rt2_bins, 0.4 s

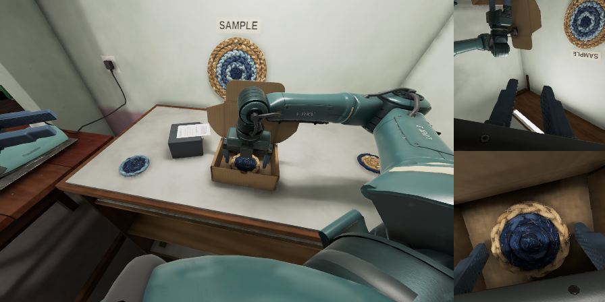R 390 -244 43, 14 -10 -99, -60 -80 -1, 108. L 477 158 243, 1 -100 -1, 94 0 33, 30. Base. Camera 105 -37 394, 67 -33 -66, -44 -90 0

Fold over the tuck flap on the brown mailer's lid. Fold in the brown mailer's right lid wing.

0 128 128 139 128 128 128 5 128 128 128 128 128 128 186 128 128 128
